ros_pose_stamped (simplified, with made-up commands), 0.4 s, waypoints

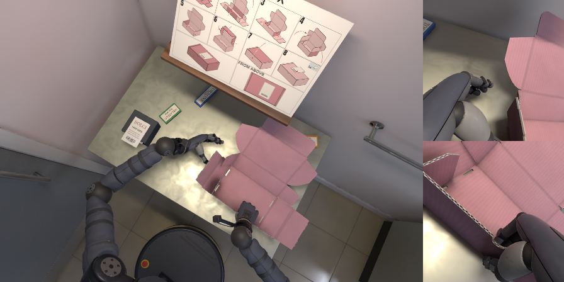R 481 -9 15, -14 -2 -99, 97 20 -14, 0, tips 16 33 124, 20 47 123, 4 45 123, -12 46 120, -28 49 110. L 603 226 83, 6 -85 -52, -94 -22 25, 96, tips 15 12 122, 21 -106 124, 4 -106 125, -13 -107 122, -28 -104 102. Base. Camera 434 114 1231, 17 13 -98, 63 -78 0
right_pose: {position: {x: 0.4811, y: -0.0093, z: 0.0148}, orientation: {x: -0.630, y: -0.773, z: 0.054, w: 0.048}}
right_gripper: {position: 0.0000}
right_thumb: {thumb_x: 0.0158, thumb_y: 0.0334, thumb_z: 0.1236}
right_index: {index_x: 0.0199, index_y: 0.0465, index_z: 0.1228}
right_middle: {middle_x: 0.0038, middle_y: 0.0448, middle_z: 0.1235}
right_ring: {ring_x: -0.0117, ring_y: 0.0457, ring_z: 0.1203}
right_little: {little_x: -0.0280, little_y: 0.0490, little_z: 0.1097}
left_pose: {position: {x: 0.6029, y: 0.2263, z: 0.0830}, orientation: {x: 0.720, y: -0.493, z: 0.303, w: 0.383}}
left_gripper: {position: 0.0960}
left_thumb: {thumb_x: 0.0150, thumb_y: 0.0123, thumb_z: 0.1224}
left_index: {index_x: 0.0213, index_y: -0.1059, index_z: 0.1241}
left_middle: {middle_x: 0.0039, middle_y: -0.1061, middle_z: 0.1250}
left_ring: {ring_x: -0.0125, ring_y: -0.1071, ring_z: 0.1216}
left_little: {little_x: -0.0281, little_y: -0.1045, little_z: 0.1022}
base: {forward: 0.0000, left: 0.0000, turn_left: 0.000}

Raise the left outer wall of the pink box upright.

right_pose: {position: {x: 0.4765, y: -0.0099, z: 0.0049}, orientation: {x: -0.629, y: -0.769, z: 0.089, w: 0.072}}
right_thumb: {thumb_x: 0.0174, thumb_y: 0.0542, thumb_z: 0.1157}
right_index: {index_x: 0.0197, index_y: 0.0416, index_z: 0.1208}
right_middle: {middle_x: 0.0044, middle_y: 0.0413, middle_z: 0.1222}
right_ring: {ring_x: -0.0117, ring_y: 0.0456, ring_z: 0.1202}
right_little: {little_x: -0.0280, little_y: 0.0489, little_z: 0.1097}
left_pose: {position: {x: 0.6373, y: 0.1849, z: 0.0776}, orientation: {x: 0.699, y: -0.464, z: 0.230, w: 0.493}}
left_thumb: {thumb_x: 0.0184, thumb_y: 0.0086, thumb_z: 0.1233}
left_index: {index_x: 0.0212, index_y: -0.1055, index_z: 0.1245}
left_middle: {middle_x: 0.0040, middle_y: -0.1059, middle_z: 0.1255}
left_little: {little_x: -0.0278, little_y: -0.1042, little_z: 0.1027}
